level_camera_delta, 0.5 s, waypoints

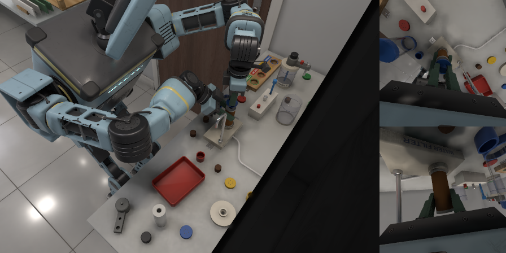R 167 729 640, 80 60 -7, 8 1 100, 35. L 163 658 640, -1 100 0, -8 0 -100, 17. Base. Camera 821, 2 78 62, 100 -2 0

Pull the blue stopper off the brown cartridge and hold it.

R500500500500500500465 L501492501500500500483 B500500500
